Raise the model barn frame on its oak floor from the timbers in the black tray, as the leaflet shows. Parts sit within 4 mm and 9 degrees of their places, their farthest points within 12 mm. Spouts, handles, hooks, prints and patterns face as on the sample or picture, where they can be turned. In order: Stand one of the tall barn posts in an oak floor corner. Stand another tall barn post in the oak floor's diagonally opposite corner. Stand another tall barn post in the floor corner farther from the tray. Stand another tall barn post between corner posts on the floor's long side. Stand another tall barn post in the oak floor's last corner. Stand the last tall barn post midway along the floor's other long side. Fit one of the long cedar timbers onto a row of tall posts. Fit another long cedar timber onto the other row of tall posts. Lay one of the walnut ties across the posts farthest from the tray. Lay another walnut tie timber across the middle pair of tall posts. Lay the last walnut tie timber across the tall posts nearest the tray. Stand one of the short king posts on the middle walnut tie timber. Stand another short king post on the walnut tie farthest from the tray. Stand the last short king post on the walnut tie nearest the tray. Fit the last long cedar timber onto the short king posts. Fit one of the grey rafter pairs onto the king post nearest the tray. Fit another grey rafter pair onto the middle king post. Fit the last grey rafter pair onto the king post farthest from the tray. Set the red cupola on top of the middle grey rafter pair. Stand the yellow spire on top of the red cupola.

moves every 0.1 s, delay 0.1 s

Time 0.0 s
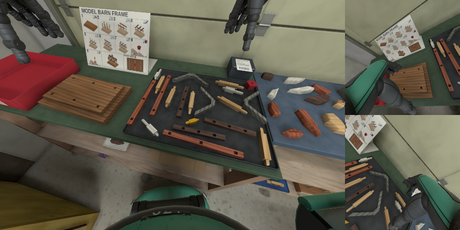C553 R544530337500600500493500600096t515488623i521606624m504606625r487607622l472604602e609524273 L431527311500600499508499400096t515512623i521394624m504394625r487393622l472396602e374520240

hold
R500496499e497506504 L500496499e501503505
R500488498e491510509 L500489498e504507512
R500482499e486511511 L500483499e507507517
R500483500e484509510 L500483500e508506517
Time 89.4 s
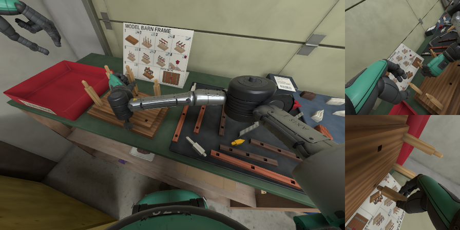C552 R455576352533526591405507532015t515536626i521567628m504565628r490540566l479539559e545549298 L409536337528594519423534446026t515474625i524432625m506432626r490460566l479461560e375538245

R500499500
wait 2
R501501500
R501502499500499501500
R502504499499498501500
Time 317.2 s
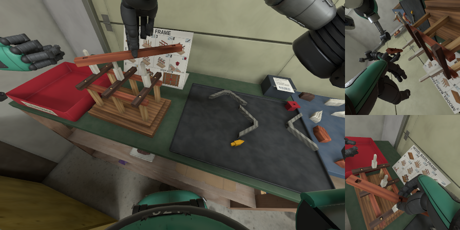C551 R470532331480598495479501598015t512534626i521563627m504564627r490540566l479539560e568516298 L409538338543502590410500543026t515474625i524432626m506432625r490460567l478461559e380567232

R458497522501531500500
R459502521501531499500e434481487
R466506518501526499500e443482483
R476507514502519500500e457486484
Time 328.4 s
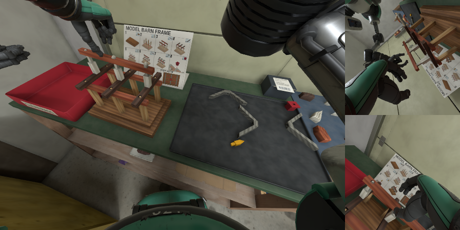C551 R444536345497596529509471595042t515519625i524575626m506576625r490540566l479539560e526503290 L383538337543502590410500543026t515474625i524432626m506432625r490460567l478461559e380562239

R497504501505494496500e503506503
hold
R500501500
hold
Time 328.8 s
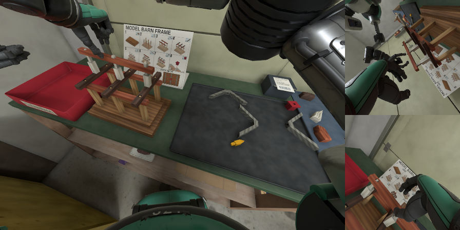C551 R442537346500594535500465594042t515519625i524575626m506576625r490540566l479539560e527504291 L383538336543502590410500543026t515474625i524432626m506432625r490460567l478461559e379562239

Rt500505500i500495500m500497500
Rt500507500i500493500m500495500
R501501500m500495500
R501502500t500506500i500493500m500495500
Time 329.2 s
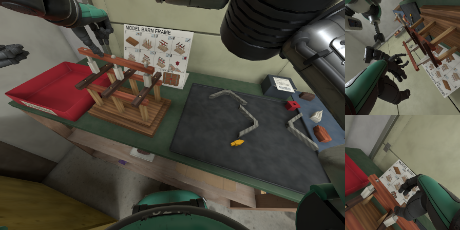C551 R442537346500594535500465594033t515524625i524570626m506572625r490540566l479539560e527504291 L383538337543502590410500543026t515474625i524432626m506432625r490460567l478461559e379562239

R502502500t500505500i500493500m500495500
Rt500505500i500493500m500495500
R501501500t500505500i500493500m500495500
R501501500t500505500i500493500m500495500
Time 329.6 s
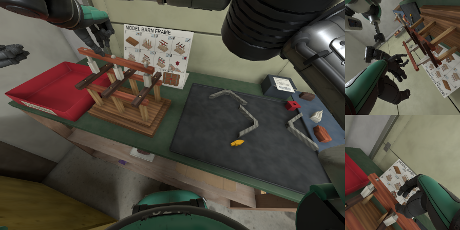C551 R443538346500594535500465594020t515530625i524562626m506566625r490540566l479539560e527505291 L383538336543502590410500543026t515474625i524432626m506432625r490460567l478461559e379562239

R501502500t500505500i500493500m500495500
R502502500t500506500i500492500m500495500
Rt500506500i500493499m500495500
R501501500t500506500m500495500
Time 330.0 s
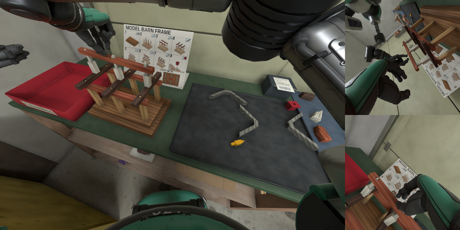C551 R443539346500594535500465594006t515536625i524554627m506560626r490540566l479539560e528505291 L383538336543502590410500543026t515474625i524432626m506432625r490460567l478461559e380562239

R501501500t500506499i500498499m500495499e501506503
R501502500m500495500e504509504
R501502499m500495500e502509504
R501503499m500496500e502505502 L501500500
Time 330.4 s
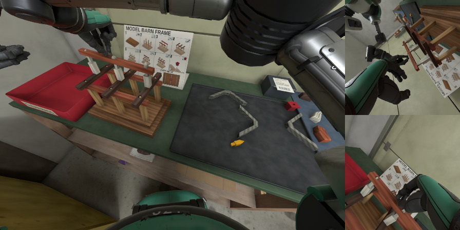C551 R444540346500594535500465594000t515541624i524551626m506554625r490540566l479539560e528507292 L383538337543502590410500543026t515474625i524432626m506432625r490460567l478461559e380562239

R500503500t500508497i499496498m500498498r500500499l500500499
R500504500t502518494i497491497m500495496r500500497l500500497
R500505500t503527487i496487494m499490493l501500497
R500506500t502519492i497490496m499493496r500500497l501501497
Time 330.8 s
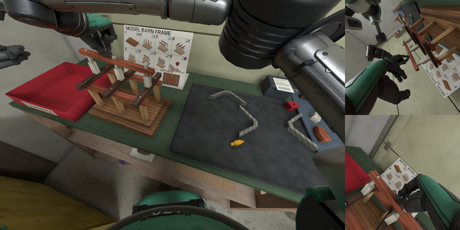C551 R444541346500594535500465594000t515545623i524551626m506552624r490540564l478539558e528509293 L384538337543502590410500543026t515474625i524432626m506432625r490460567l478461559e380562239

R499506500t501508497i498494498m500497499r500500497l501501498
R499507500t501499500i500499500m501501501r500500497l500500498
R499508500r500500497l500500498
R498510500499499500500t502508496i499492497m499496498r500501498l500500498
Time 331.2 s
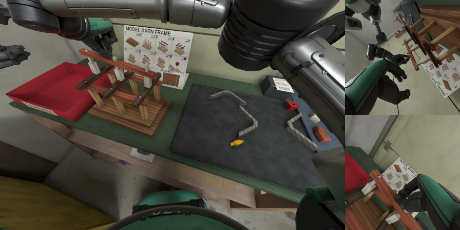C551 R444543346499594535500465594000t514547623i524552626m506554625r490540561l479540555e528510294 L383538337543502590410500543026t515474625i524432626m506432625r490460567l478461559e379563239

R498512501t504518491i497487494m499490494l500501498
R497514501t504522488i495484493m499487493r500501498
R497516501l500501498
R497515500t503519490i494487494m500491495r499501498
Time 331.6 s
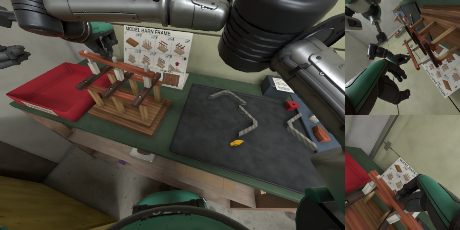C551 R443544347498593536500464593000t516552620i526549625m504549623r490541559l479541553e528510294 L383538337543502590410500543026t515474625i524432626m506432625r490460567l478461559e379563239

R497517500t503516491r499501498
R497519500t503515492m501494497
R498519500t502510495m501498499r500501499
R498520499r500501499e498514503
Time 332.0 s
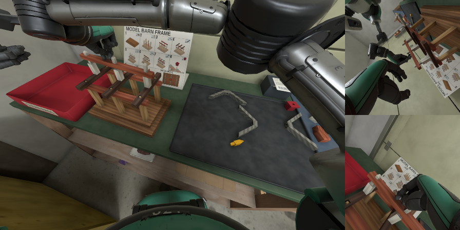C551 R443545347498593536501464593000t516561616i527548625m504543620r490542557l478541551e528511294 L383538337543502590410500543026t515474625i524432626m506432625r490460567l478461559e379563239

R499520499t502504498i494491496m501500500r500501498l500501499e499516504
R499521500t500497502i495494497m500503502r500501498l500501498
R499521501t498489505i496497498m500507503r500501498
R500520501t497484507i498498498m500509504
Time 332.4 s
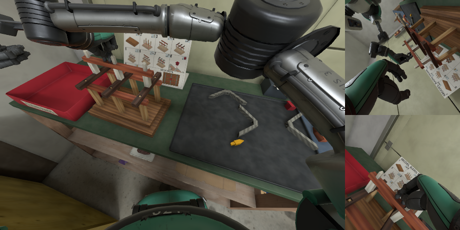C551 R442547346497593536500464593000t517561617i526551626m505544620r490543555l478542550e528514295 L384538337543502590410500543026t515474625i524432626m506432625r490460567l478461559e379562239

R500522501t498485507r500499502l501499502
R499501503500500500500t497485507r500499504l501499503
Ri498496498m500508504r500499504l501498504
Rr500499503
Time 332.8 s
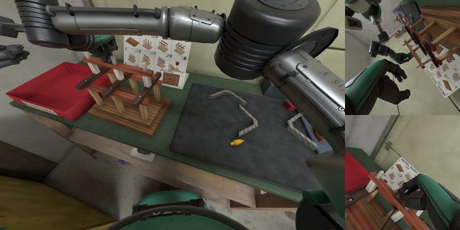C551 R442547346496593537501463593000t517558619i526552625m505546620r490542557l479541552e529515295 L384538337543502590410500543026t515474625i524432626m506432625r490460567l478461559e379562239

R500501500499500499500i500498499r500499502l500499502
R501500498t496487504i500499500
Rm500507504
R500499500t496487504i500498500
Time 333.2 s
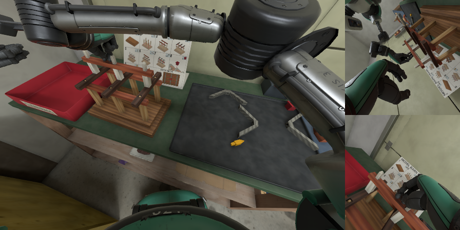C551 R442547346497593536500464593000t517557619i527551625m505547621r490541560l478540554e529515295 L384537337543502590410500543026t515474625i524432626m506432625r490460567l478461559e379562239

R500494501t495482505i501503501m500511504r500500502l501500502
R501486500t495475505i501512501m500518504r500500503l500500503
R506476501500499500500t496472504i501522502m499517503r500500504l500500503
R514470502499498500500i501516500m499518503l500500503
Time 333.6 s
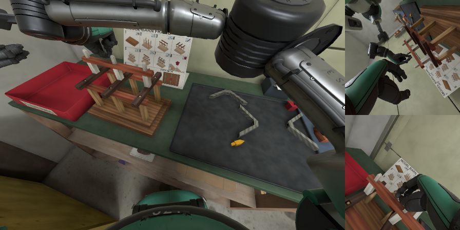C551 R443544346497593536500464593000t514544622i528557625m505557623r490541562l478540556e529514294 L384538336543502590410500543026t515474625i524432626m506432625r490460567l478461559e380562239

R530469506497497499500t499485501i500509500m501509502r500500502e530485504
R545473510496496498500t500492501i499502499r500500502e545486506
R555481512495494498500t501496501i498500500r500499501l500499501e556493507
R558488512495493499500i498500500r500499501e557501506
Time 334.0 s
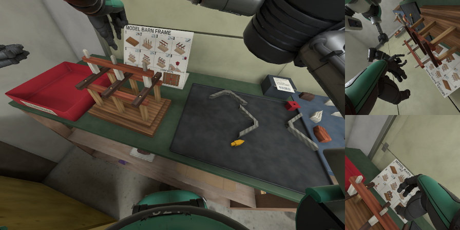C551 R456532349497594533495467594031t512524624i527570625m505569626r490541565l478540559e540508296 L384538337543502590410500543026t515474625i524432626m506432625r490460567l478461559e380562239

R559494512495494498500i498499500r500499501e557505502
R559498512495494498500l501500500e555507498
R559501512494493498500t501500500e554510495
R559503512494493498500i499500500e552511491
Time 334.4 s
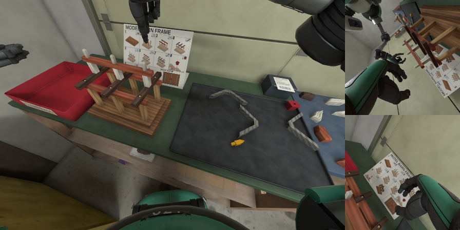C551 R480530353496597526485474595031t513524625i525569625m506569626r490540566l479539559e563509297 L384537336543502590410500543026t515474625i524432626m506432625r490460567l478461559e379562239

R559506512495494498500t502501500i499499500m501499500e547511488
R558509512495494498500t501501500e545512485
R557511513495494499500
R557514512495494499500
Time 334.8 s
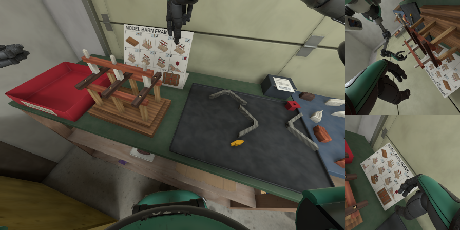C551 R504533358497598519476481595029t515525625i524568625m507569626r490540566l479539559e584514292 L384538337543502590410500543026t515474625i524432626m506432625r490460567l478461559e379562239

R557518512495494498500
R555520511495494498500
R553525511495494498500
R550530511495494498500e524513481
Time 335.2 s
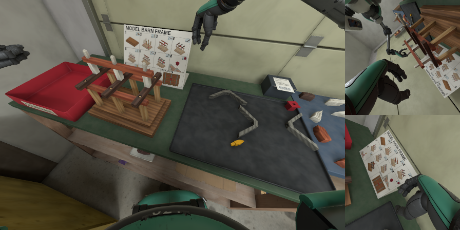C551 R527541362497599511468488594029t515525625i524568625m507569626r490540566l479539559e598521285 L384538337543502590410500543026t515474625i524432626m506432625r490460567l478461559e379562239

R546536510496495499500e520514483
R541541508497495499500e518514483
R536546507497496499500
R533550507497497499500
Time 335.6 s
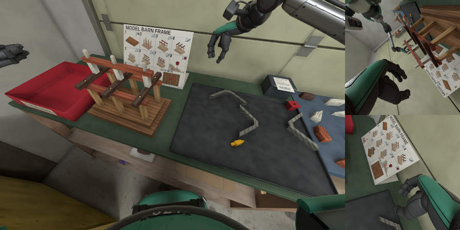C551 R545556366499600506460494592029t515525625i524568625m507569626r490540566l479539559e607527277 L384538337543502590410500543026t515474625i524432626m506432625r490460567l478461559e379562239

R529553506497497499500
R526554505498497499500
R522555504498497499500
R519554503
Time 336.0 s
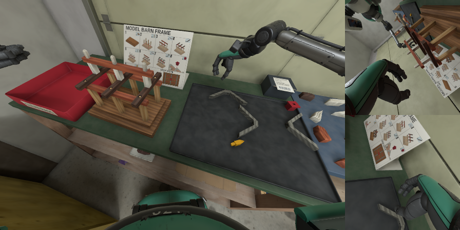C551 R557578368500600502456498590029t515525625i524568625m507569626r490540566l479539559e610534273 L384538337543502590410500543026t515474625i524432626m506432625r490460567l478461559e379562239

R515545503499499500500e501511497
R511533502e500506499
R505517501
hold
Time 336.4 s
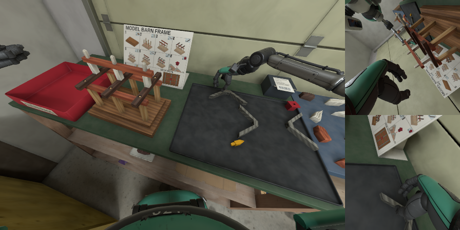C551 R563595369500600500455500589029t515525625i524568625m507569626r490540566l479539559e611539272 L384538337543502590410500543026t515474625i524432626m506432625r490460567l478461559e379562239

hold
hold
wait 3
R499499500
hold
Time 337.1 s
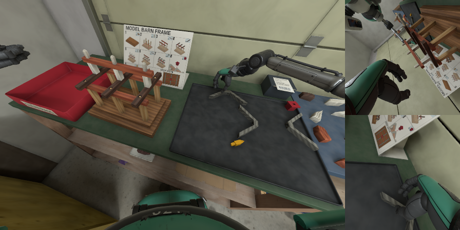C551 R563596369500600501455499589029t515525625i524568625m507569626r490540566l479539559e611539272 L384538337543502590410500543026t515474625i524432626m506432625r490460567l478461559e379562239

hold
hold
R500505500500499500500
R501510499
R501515499
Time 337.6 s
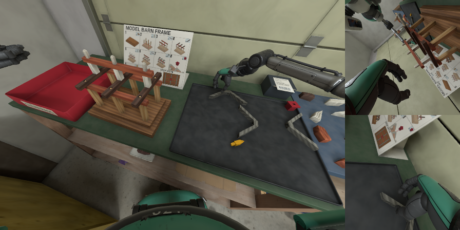C551 R562596369500600501455499589029t515525625i524568625m507569626r490540566l479539559e611539273 L384538337543502590410500543026t515474625i524432626m506432625r490460567l478461559e379562239

R501516500
R500515500
R500514499
R500510499
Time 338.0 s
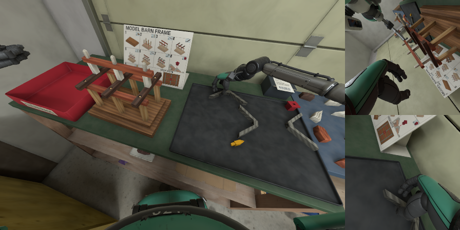C551 R563602369500600500454500589029t515525625i524568625m507569626r490540566l479539559e610541273 L384538337543502590410500543026t515474625i524432626m506432625r490460567l478461559e379562239

R500507500
R500504500
hold
hold
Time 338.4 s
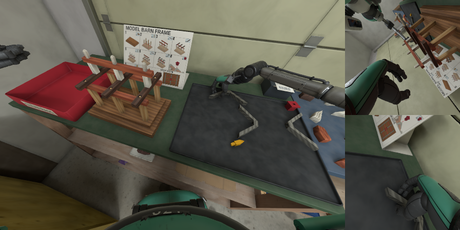C551 R563606369500600501454500589029t515525625i524568625m507569626r490540566l479539559e610543273 L384538337543502590410500543026t515474625i524432626m506432625r490460567l478461559e379562239

hold
Rt501512500i497495500m497494501
hold
Rt501512500i498495500m498493500
Ri499494500m500492499
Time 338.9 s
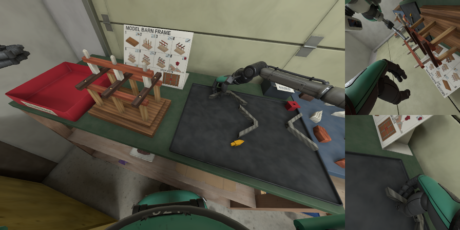C551 R563606369500600501454500589015t516534625i522564625m504564627r490540566l479539559e610543273 L384538337543502590410500543026t515474625i524432626m506432625r490460567l478461559e379562239

Rt500504500i500494500
Rt500506498m500491497
Rt500511497i500494500
hold
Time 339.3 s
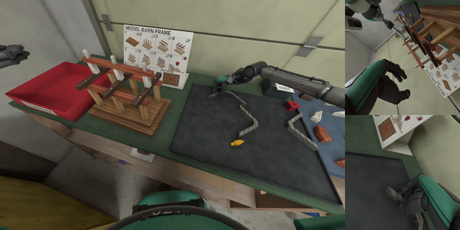C551 R563606369500600501454499589010t516535625i522561626m504559626r490540566l479539559e610543273 L384538337543502590410500543026t515474625i524432626m506432625r490460567l478461559e379562239

Rt499514495
Rt499515495i499491498
Rt498516494
hold
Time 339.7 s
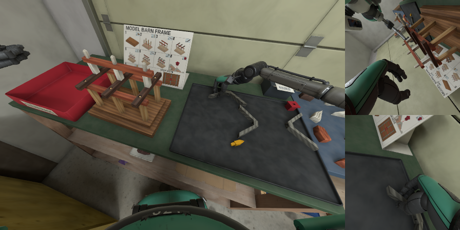C551 R563606369500600501454499589009t516536625i521560627m503559626r490540566l479539559e610543273 L384538337543502590410500543026t515474625i524432626m506432625r490460567l478461559e379562239

R500499500 Lt500502500i500498500m500498500
R500493500 Lt500506499i500494499m500494500
R500486500 L502499500i500495500
R500477500 L513497501498501501500t500504500
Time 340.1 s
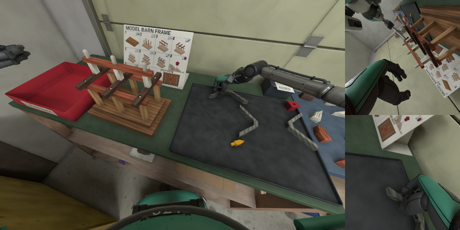C551 R563604369500600501454499589009t514537625i521560627m503560627r490540566l479539559e610542273 L384538337543502590410500543033t515477624i524429625m506429625r490460567l478461559e379562239

R498472499502499499500 L526495502495502503500
R493471495510495497500 L542492503492504505500
R487475489518490495500 L553491504490505506500e498495503
R483479485523487494500 L559491504490505506500e499494507
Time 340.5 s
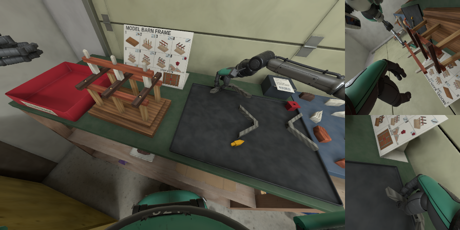C551 R561594368503600510450493586009t514537625i521560627m503560627r490540566l479539559e612540271 L396536338546511588412499547038t515480625i524427626m506426625r490460567l478461559e380562239

R481482484524485493500 L560493504490505506500e500493511
R481483485524485493500 L560494505490505506500e503492517
R481483485524485494500 L559495506489505506500e506492523
R481481486524485495500 L559495506489506506500e509492528
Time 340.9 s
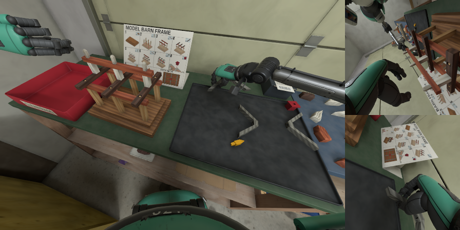C551 R553585363507590543432472568009t514537625i521560627m503560627r490540566l479539559e618538262 L421534339550528582415499553038t515480625i524427626m506426625r490460567l478461559e380559243

R482481486524485495500 L560496505489506506500e513493531
R483479486524484494500 L560497505489505506500e516492534
R483478486523484494500 L561497505489505506500e520491535
R483479487522483495500 L560499506489505506500e523491537
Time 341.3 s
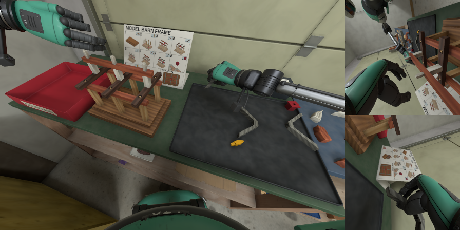C551 R546576358501570572417460540009t514537625i521560627m503560627r490540566l479539559e621538254 L445534341553545572419500559038t515480625i524427626m506426625r490460567l478461559e385556255

R483481488521481496500 L559498506490505505500e527489537
R485487489519481496500 L554500506491505505500e527489533
R487489490516483497500 L549499505492504505500
R488492491514483497500 L547501504491504505500
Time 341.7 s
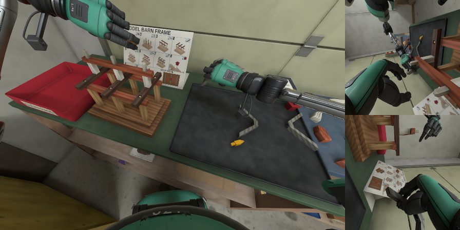C551 R538569354484548586409459505009t514537625i521560627m503560627r490540566l479539559e622540250 L468534343554559561424503565038t515480625i524427626m506426625r490460567l478461559e395552270

R487490491516481496500e497519498 L552501505490505505500
R486491490517478496500e496518502 L557503506490505505500
R485495490517477496500 L560505506490505506500
R484496491517477496500 L560507506490505506500
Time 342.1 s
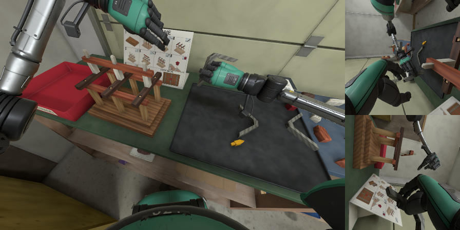C551 R532565349461530587410467471008t514537625i521560627m503560627r490540566l479539559e622547249 L490535344552571548428506569038t515480625i524427626m506426625r490460567l478461559e409546282

R484501490517477496500 L559510506490505506500
R485506491516478496500 L554512505491504505500
R487510493513482497500 L542512504493503504500e539486508
R491510495508488498500 L528510503495502502500e526490504
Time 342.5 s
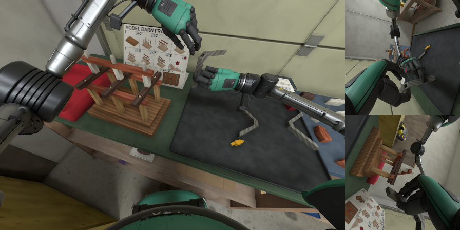C551 R524565345437514576423483439008t514537625i521560627m503560627r490540566l479539559e618554254 L513540346548581534432510573038t515480625i524427626m506426625r490460567l478461559e430539290

R495506497504494499500 L512505501
hold
L499499500
hold
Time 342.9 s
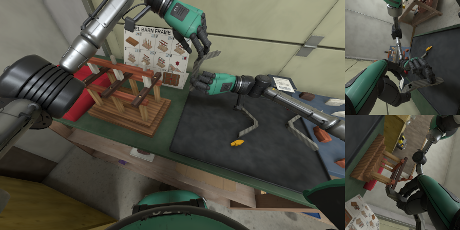C551 R522567344431510571428487432008t514537625i521560627m503560627r490540566l479539559e615557257 L518542346548582531433512573038t515480625i524427626m506426625r490460567l478461559e437537291

hold
L501503500502501500500
L502506501503503499500
L503510503504504498500
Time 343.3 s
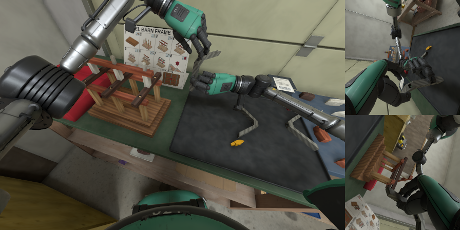C551 R522567344431511572428487432008t514537625i521560627m503560627r490540566l479539559e615557257 L518543347548582532434511574038t515480625i524427626m506426625r490460567l478461559e437537291

L505511504504503498500
L506512504
L507510503501501500500
R500499499 L506508503
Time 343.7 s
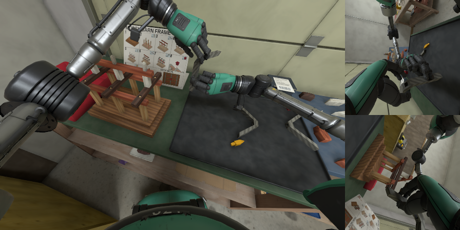C551 R522567344431511572428487432008t514537625i521560627m503560627r490540566l479539559e615557256 L521548348551579533437509577038t515480625i524427626m506426625r490460567l478461559e438539291

L504506503
hold
hold
hold
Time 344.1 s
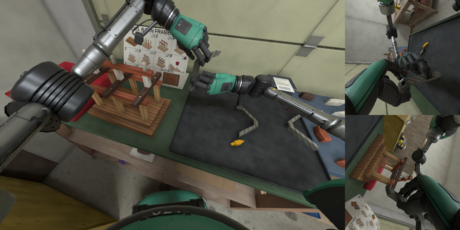C551 R522567344431511572428487432008t514537625i521560627m503560627r490540566l479539559e615557256 L522550349551579533437509577038t515480625i524427626m506426625r490460567l478461559e440540291

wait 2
Lt501486500i498505500m497506501
Lt501488501i498505501
Lt501487500i498505500m498506501
Lt501490500i499506501m500508500
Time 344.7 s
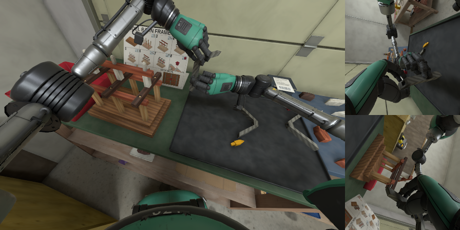C551 R522567344431511572428487432008t514537625i521560627m503560627r490540566l479539559e615557256 L522550349551579533437509577023t516469625i522431626m504431626r490460567l478461559e440540291

Lt501493499i500507500m500508499
Lt500492499i500507500m500509499
Lt501487496i500510498m501510497
Lt500485495i499511497
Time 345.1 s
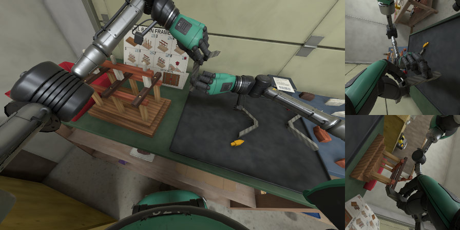C551 R522567344431511572428487432008t514537625i521560627m503560627r490540566l479539559e615557256 L522550349551579533437509577016t516467626i522436627m503436627r490460567l478461559e440540291

Lt499483495
Lt499480494
Lt499477492
hold
Rt498503499i500493498m500495498
